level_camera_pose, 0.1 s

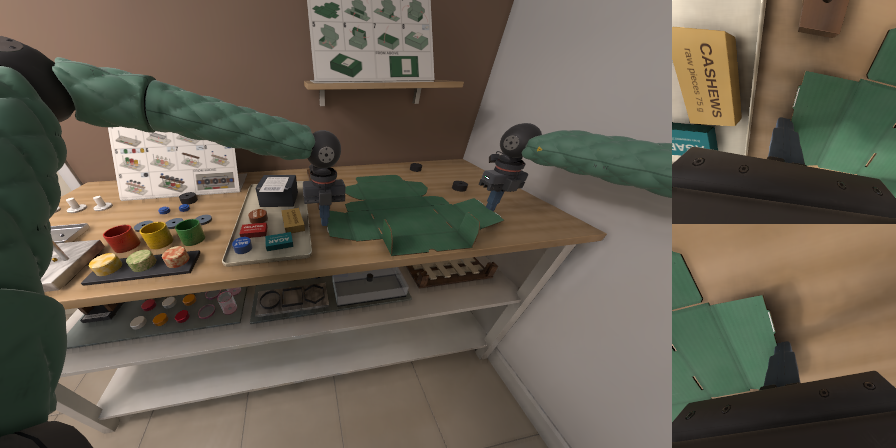R 500 368 628, 1 100 0, 99 -1 14, 0. L -34 369 552, -1 100 0, 99 1 14, 0. Base. Camera 1237, 0 57 82, 100 0 0
R625592407501600500599499514000 L491592388499600500599501514000 B500500500

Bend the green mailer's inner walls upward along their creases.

R620587406500600500599500515000 L496587388500600500599500515000
